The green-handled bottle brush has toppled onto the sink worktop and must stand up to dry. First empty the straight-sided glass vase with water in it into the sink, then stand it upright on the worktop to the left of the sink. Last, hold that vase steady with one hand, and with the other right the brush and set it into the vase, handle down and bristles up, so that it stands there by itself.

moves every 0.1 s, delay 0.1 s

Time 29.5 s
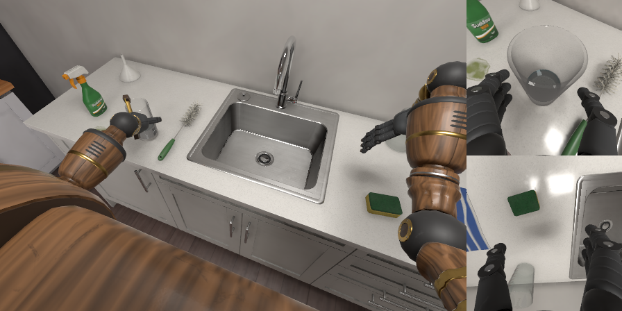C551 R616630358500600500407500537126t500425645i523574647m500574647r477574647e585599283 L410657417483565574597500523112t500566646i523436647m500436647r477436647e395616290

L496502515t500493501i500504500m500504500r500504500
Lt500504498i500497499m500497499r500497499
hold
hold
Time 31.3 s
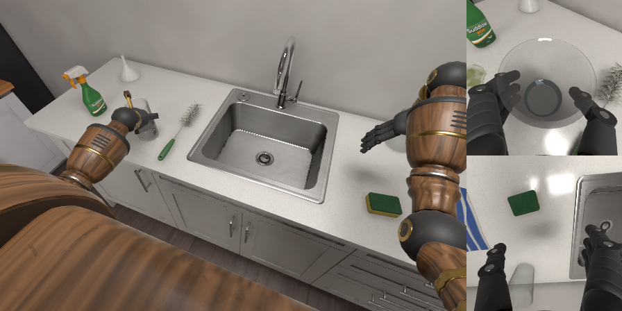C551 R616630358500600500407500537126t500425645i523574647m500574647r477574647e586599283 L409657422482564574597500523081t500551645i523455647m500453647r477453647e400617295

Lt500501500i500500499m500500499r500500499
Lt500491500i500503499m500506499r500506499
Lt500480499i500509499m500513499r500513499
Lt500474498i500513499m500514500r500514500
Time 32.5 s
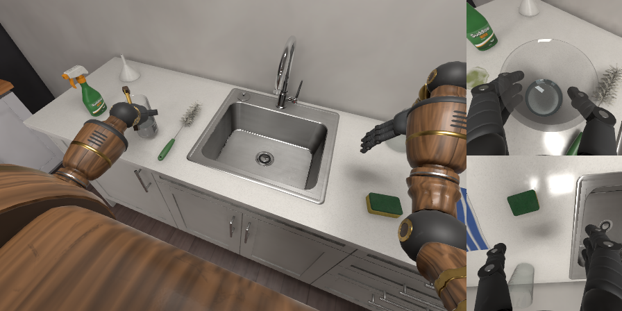C551 R616630358500600500407500537126t500425645i523574647m500574647r477574647e586599282 L410651422483565574597500523076t500549645i523459646m500455647r477456647e398616295

L525460495502505507500
L536479496503509512500
L542494497504510514500
L542499499505511515500
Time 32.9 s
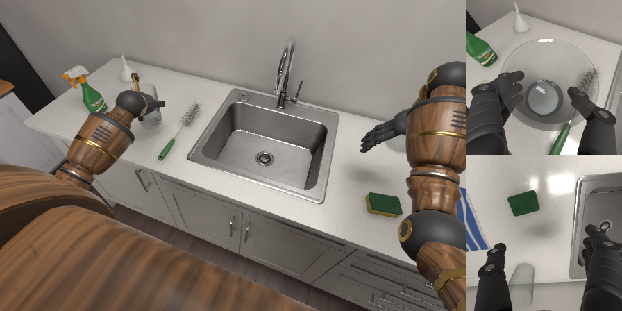C551 R616630358500600500407500537126t500425645i523574647m500574647r477574647e586599283 L421638421482560578598512513076t500549645i523459647m500455647r477456647e400616297

L542501498504511515500
L542501497504511514500
L542501496504511514500
L541500496504511515500
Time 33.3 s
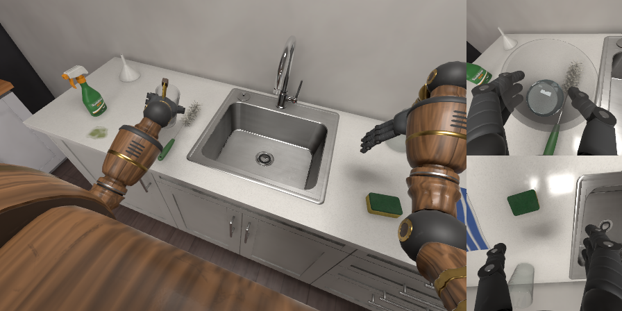C551 R616630358500600500407500537126t500425645i523574647m500574647r477574647e586599282 L440640421483552584594533499076t500550645i523460647m500456647r477456647e416626294

L541500496504511515500
L541501497504511514500i500514498m500516498r500516498
L541502497504510514500
L541501497504510514500
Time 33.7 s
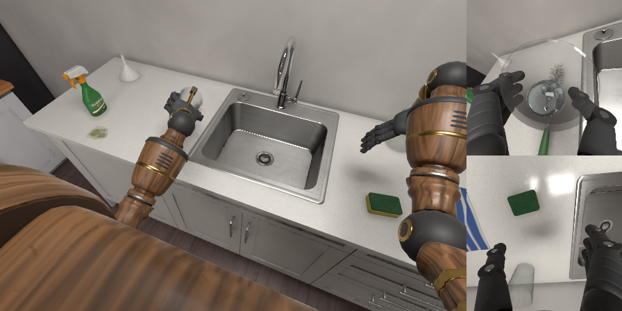C551 R616630358500600500407500537126t500425645i523574647m500574647r477574647e585599282 L457641420487543589583554486076t500550645i523460647m500456647r477457647e432633290

L540501497504511514500
L537500497504510513500
L528500497503508510500
L519499498502506507500
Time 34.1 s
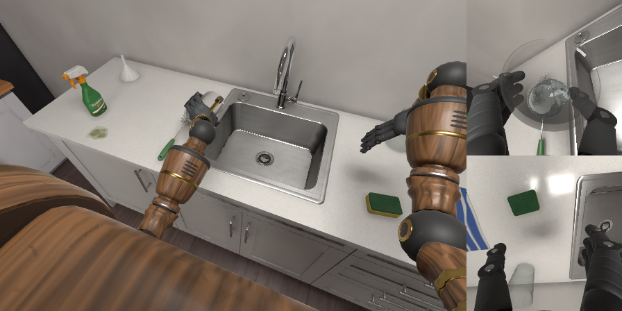C551 R616630358500600500407500537126t500425645i523574647m500574647r477574647e585599282 L474642420492537593568570478076t500551645i523460647m500457647r477457647e447636287

L509499498501503504500
hold
L500497498
hold
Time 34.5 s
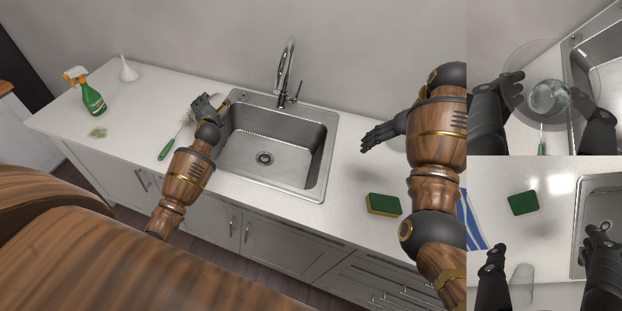C551 R616630358500600500407500537126t500425645i523574647m500574647r477574647e586599282 L478643419494536593564573476076t500551645i523461646m500457647r477457647e451636286

hold
hold
L500497498501500501500
L500496497
